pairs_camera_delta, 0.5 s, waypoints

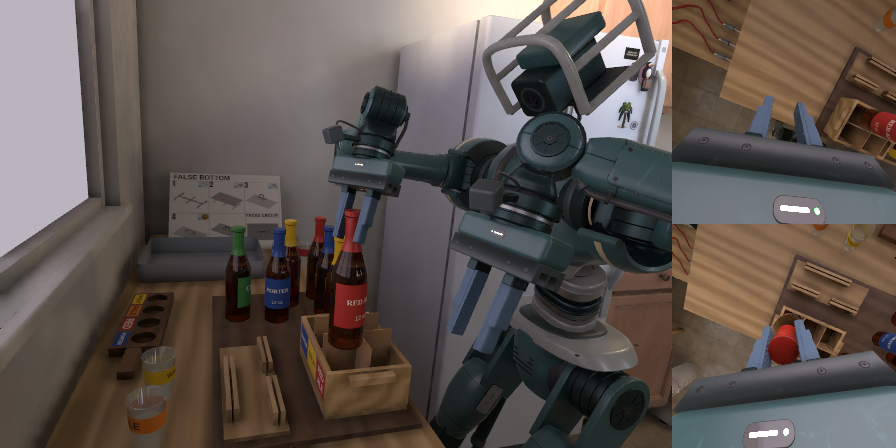R 22 15 679, -27 96 -6, -77 -18 61, 30. L 145 115 456, -37 93 7, -46 -25 86, 30. Base. Camera 1291, 6 -97 -23

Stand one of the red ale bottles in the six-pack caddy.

R: position x=-5 y=+66 z=+16 rotation rx=+0.3 ry=+0.1 rz=-0.1 grip=-28 | L: position x=+0 y=+0 z=+0 | base forward=+0 left=+0 turn_left=+0.0
